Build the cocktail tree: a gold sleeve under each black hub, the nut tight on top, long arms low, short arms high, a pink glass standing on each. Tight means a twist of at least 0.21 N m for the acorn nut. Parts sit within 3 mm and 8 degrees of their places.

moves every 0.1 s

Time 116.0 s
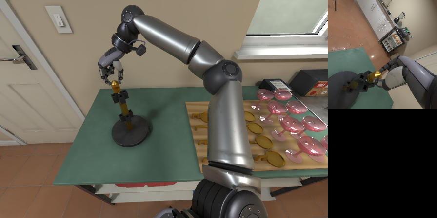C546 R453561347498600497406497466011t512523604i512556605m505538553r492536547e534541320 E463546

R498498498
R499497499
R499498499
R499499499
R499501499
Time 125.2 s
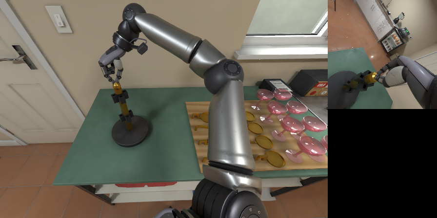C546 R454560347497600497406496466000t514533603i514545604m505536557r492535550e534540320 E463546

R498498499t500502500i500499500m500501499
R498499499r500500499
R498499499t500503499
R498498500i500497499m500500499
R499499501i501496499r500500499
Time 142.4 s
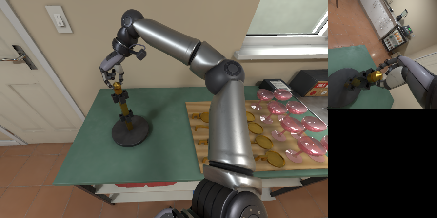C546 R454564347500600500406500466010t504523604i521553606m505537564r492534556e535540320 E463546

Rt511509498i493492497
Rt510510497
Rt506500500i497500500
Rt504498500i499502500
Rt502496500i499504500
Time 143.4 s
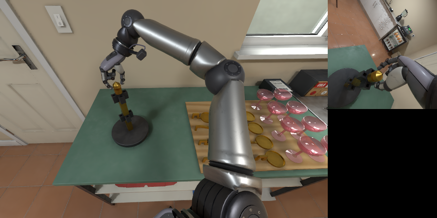C546 R454564347500600500406500466015t501519605i524557605m505537564r492534556e535540320 E463546

Rt498509500i502492499
Rt506510499i496490498
Rt509510499i494489497
Rt509506500i495493498
Ri495494498
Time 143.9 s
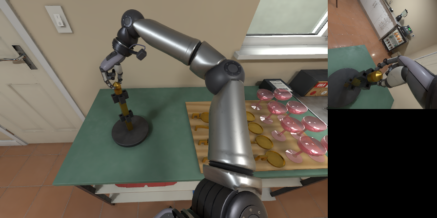C546 R454564347500600500406500466004t499527604i526549605m505537564r492534556e535540320 E463546

Rt509505500i494494498
Rt511506499i494494498
Rt511506498i493494497
Rt512507498i493494497
Rt512508497i494493497
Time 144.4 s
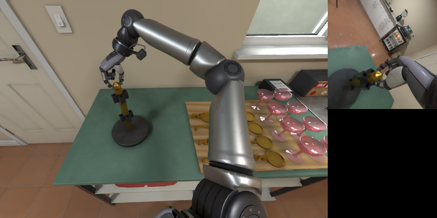C546 R454564347500600500406500466011t505522605i519554605m505537564r492534556e535540320 E463546

R500500499i495491497
Rt509510497
Rt504499500i497501500
Rt503496500i499504500
Rt501496500i499504500
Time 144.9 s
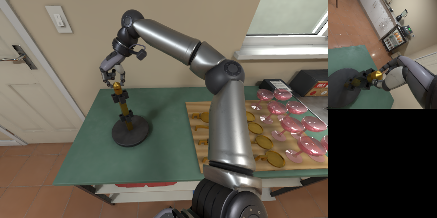C546 R454564347500600500406500466016t513519604i512557605m505537564r492534556e535540320 E463546

Rt495497500i504503500
Rt488501500i511499500
Rt484506500i515495500
Rt486508500i512493500
Rt495509500i505492500
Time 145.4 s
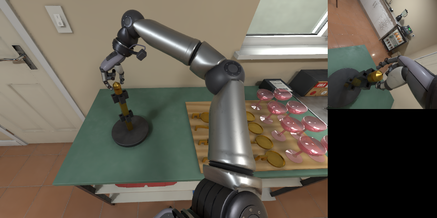C546 R454564347500600500406500466013t498520605i527555606m505537564r492534556e535540320 E463546

Rt504510499i498490498
Rt509511499i494489497
Rt509506500
Rt509505500i495493498
Ri494494498
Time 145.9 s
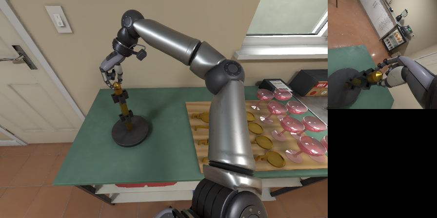C546 R454564347500600500406500466004t500526604i526550605m505537564r492534556e535540320 E463546

Rt510505499i493494498
Rt511506498i493494497
Rt512507498i494494497
Rt512508498i494493497
Rt511509497i494492497
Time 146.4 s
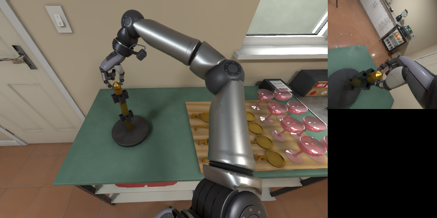C546 R454564347500600500406500466012t507521605i518555606m505537564r492534556e535540320 E463546

Rt509510497
Rt505500500i497500500
Rt503497500i499503500
Rt502496500i499504500
Rt498497500i502503500
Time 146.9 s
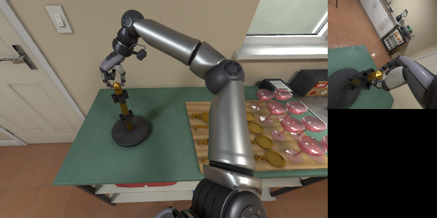C546 R454564347500600500406500466017t514518604i512558605m505537564r492534556e535540320 E463546

Rt491499500i508500500
Rt485504500i513496500
Rt485507500i514493500
Rt491509500i508493500
Rt500510500i501491499
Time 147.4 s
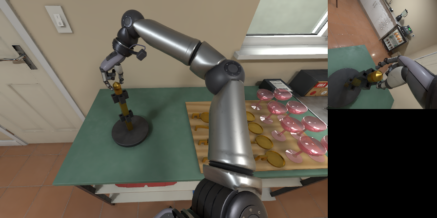C546 R454564347500600500406500466011t497522605i528554606m505537564r492534556e535540320 E463546

Rt507511499i495489497
Rt508510499i493490497
Rt509506500i495493498
Rt509505500i495494498
Rt510505499i494494497
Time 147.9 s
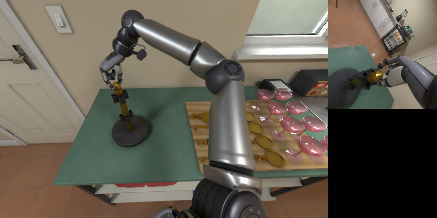C546 R454564347500600500406500466005t500526605i525550605m505537564r492534556e535540320 E463546

Rt511505498i493494497
Rt511506498i493494497
Rt512508498i494493497
Rt511509497i494492497
Rt510510497
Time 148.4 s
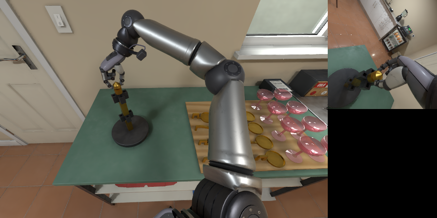C546 R454564347500600500406500466012t508521605i516555605m505537564r492534556e535540320 E463546

hold
Rt503499500i498502500
Rt502496500i498504500
Rt500496500i499504500
Rt494498500i505502500
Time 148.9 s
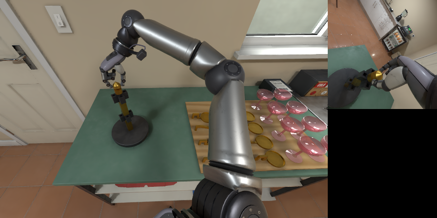C546 R454564347500600500406500466018t514518604i512559605m505537564r492534556e535540320 E463546

Rt487502500i512498500
Rt484506500i515494500
Rt489508500i511492500
Rt497509500i504492499
Rt504510499i496490498
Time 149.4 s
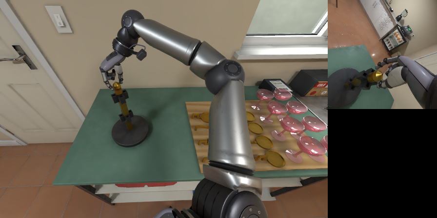C546 R454564347500600500406500466008t497524605i528552605m505537564r492534556e535540320 E463546

Rt508511499i494489497
Rt509506500i495493498
Ri495493498
Rt509505500i494494498
Rt510505499i493494498
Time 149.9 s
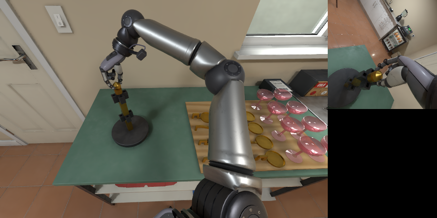C546 R454564347500600500406500466006t500525605i525550605m505537564r492534556e535540320 E463546

Rt511506498i493494497
Rt512507498i493494497
Rt512508498i494493497
Rt511510497i495492497
hold
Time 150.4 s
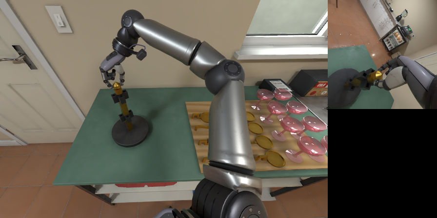C546 R454564347500600500406500466013t510521605i515555606m505537564r492534556e535540320 E463546

Rt504500500i498501500
Rt502497500i498503500
Rt501496500i499504500
Rt497497500i503503500
Rt490500500i510500500
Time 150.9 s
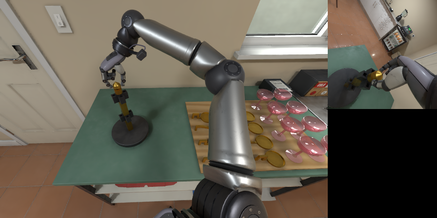C546 R454564347500600500406500466018t513517605i513559605m505537564r492534556e535540320 E463546

Rt485504500i514495500
Rt486507500i513493500
Rt493509499i506492499
Rt501510499i499491498
Rt507511499i494489498
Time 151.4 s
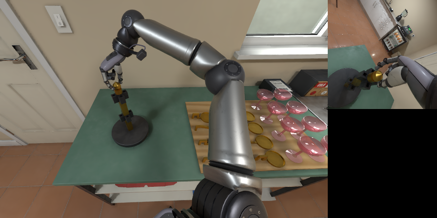C546 R454564347500600500406500466005t498526604i527551605m505537564r492534556e535540320 E463546

Rt509507500
Ri495493498
Rt509505499i495494497
Rt510505499i494494497
Rt511506498i493494497
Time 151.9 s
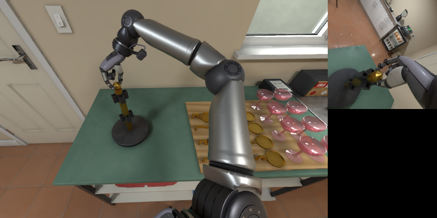C546 R454564347500600500406500466006t501525604i524551605m505537564r492534556e535540320 E463546

Rt512506498i493494497
Rt511508498i493493497
Rt511509498i494492497
Rt509510498
Rt505500500i497500500
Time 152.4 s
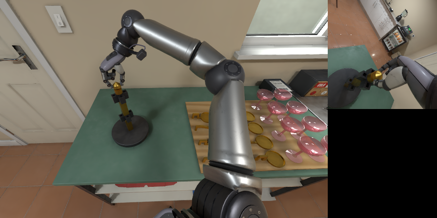C546 R454564347500600500406500466013t511521605i514555605m505537564r492534556e535540320 E463546

Rt503498499i498503500
Rt502496499i499504500
Rt500497500i501503500
R499500499t493498500i507501500
Rt486503500i513497500
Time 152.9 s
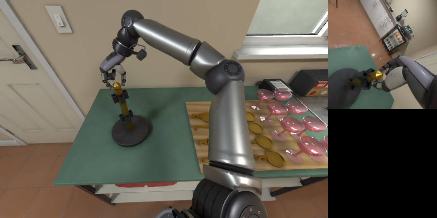C546 R454564347500600500406500466019t512517604i514559605m505537564r492534556e535540320 E463546

Rt484507500i515493500
Rt489508500i509493500
Rt498509500i502492499
Rt506511500i495490498
Rt509511499i494489497
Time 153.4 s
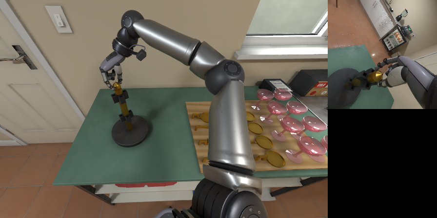C546 R454564347500600500406500466005t498526605i527550605m505537564r492534556e535540320 E463546

Rt509506500i495493498
Rt509505500i495494498
Rt510505499i494494497
Rt510506498i493494497
Rt511507498i493494497
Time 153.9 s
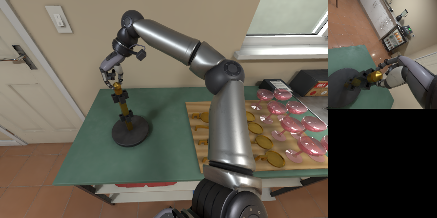C546 R454564347500600500406500466008t501524604i523552605m505537564r492534556e535540320 E463546

Rt512507498i493493497
Rt512509498i494492497
Ri495491497
Rt508511497
Rt504499499i498501500
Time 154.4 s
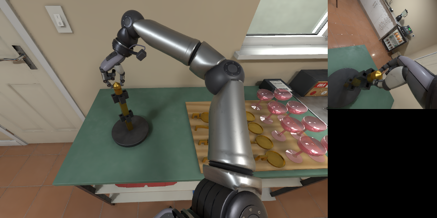C546 R454564347500600500406500466013t512520605i513555605m505537564r492534556e535540320 E463546

R500499498t502496499i499504500
Ri499504500
Rt495498500i504503500
Rt489501500i511499500
Rt484506500i515495500
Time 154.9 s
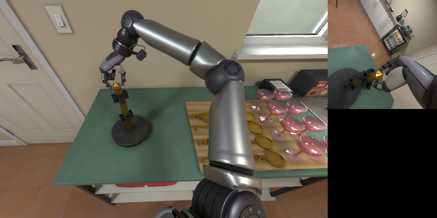C546 R454564347500600500406500466019t509517604i517559606m505537564r492534556e535540320 E463546

Rt486508500i512493500
Rt495509500i505492499
Rt504510500i498490498
Rt509511499i494489497
Rt509507500i494492498
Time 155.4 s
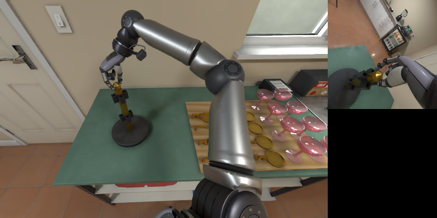C546 R454564347500600500406500466004t499527604i526549605m505537564r492534556e535540320 E463546

Rt509506500i495494498
Rt509505500i494494498
Rt510506499i494494498
Rt511506498i494494497
Rt512507498i494494497
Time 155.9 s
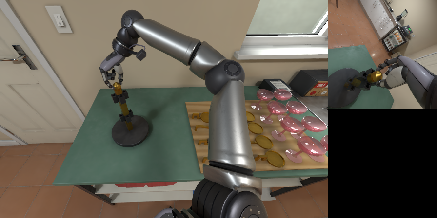C546 R454564347500600500406500466009t502523605i522552606m505537564r492534556e535540320 E463546

Rt512508498i494493497
Rt511509497i494492497
Rt510510497
Rt505500500i497501500
Rt503498500i498504500
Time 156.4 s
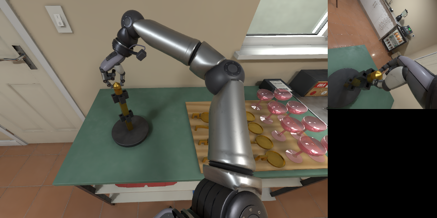C546 R454564347500600500406500466014t512520604i513555605m505537564r492534556e535540320 E463546

Rt502496500i499505500
Rt498497500i502503500
Rt491499500i508501500
Rt485504500i513496500
Rt485508500i514493500
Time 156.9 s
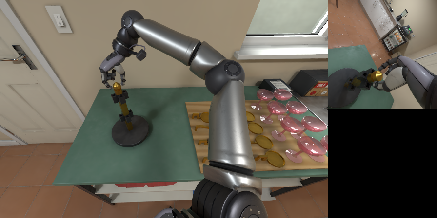C546 R454564347500600500406500466018t505517605i520559605m505537564r492534556e535540320 E463546

Rt491509500i508492500
Rt500510500i501491499
Rt507511499i495490498
Rt509510499i494490497
Rt509506500i495493498
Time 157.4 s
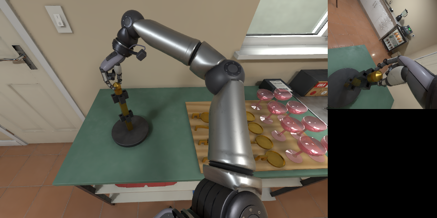C546 R454564347500600500406500466003t499527605i526549605m505537564r492534556e535540320 E463546

Ri495494498
Rt510505499i494494497
Rt511505498i493495497
Rt512506498i493494497
Rt512507498i493493498
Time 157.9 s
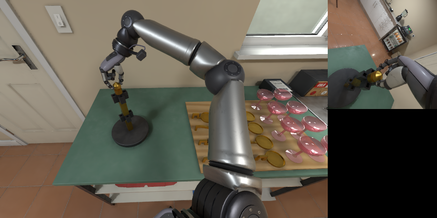C546 R454564347500600500406500466010t503522604i520553605m505537564r492534556e535540320 E463546

Rt511509498i494492498
Rt510510497
Rt508511497
Rt504499499i498502499
Rt503496500i499505500
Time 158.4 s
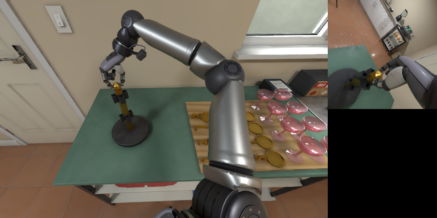C546 R454564347500600500406500466014t512520604i513556606m505537564r492534556e535540320 E463546

Rt500496500
Rt494498500i505502500
Rt487502500i512498500
Rt484506500i515494500
Rt488508500i510493500
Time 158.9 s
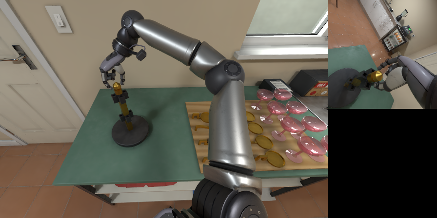C546 R454564347500600500406500466016t502518605i523557606m505537564r492534556e535540320 E463546

Rt496509500i503492499
Rt505511500i497490498
Rt509511499i494489497
Rt509506500i495493498
Rt509505500
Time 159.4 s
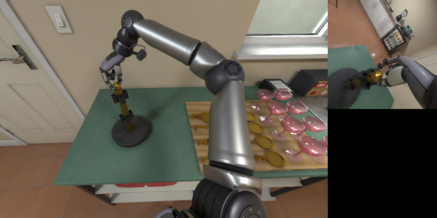C546 R454564347500600500406500466004t499527605i526549605m505537564r492534556e535540320 E463546

Rt510505499i495494497
Rt510506498i494494497
Rt511506498i493494497
Rt512507498i493494497
Rt512508498i494493497
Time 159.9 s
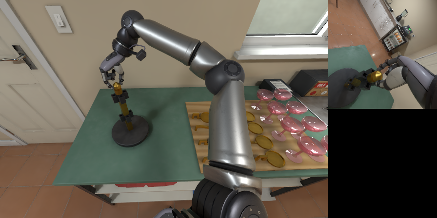C546 R454564347500600500406500466011t504522604i519553605m505537564r492534556e535540320 E463546

Rt511510498i495492498
hold
Rt505500500i497501500
Rt503497500i498504500
R500500498t502496499
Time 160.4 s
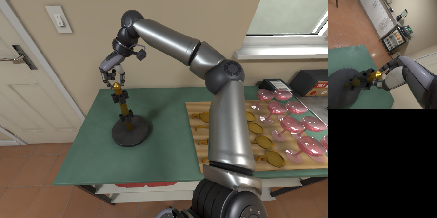C546 R454564347500600500406500466015t513519605i513557606m505537564r492534556e535540320 E463546

Rt497497499i503503499
Rt490500500i509500500
Rt485505500i514496500
Rt486508500i513493500
Rt493509500i507492500
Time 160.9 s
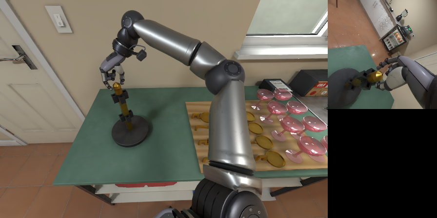C546 R454565347500600500406500466013t499520604i526556606m505537564r492534556e535541320 E463546

Rt501509500i499491499
Rt507511500i494489498
Rt510507500
Ri495493498
Ri495494497
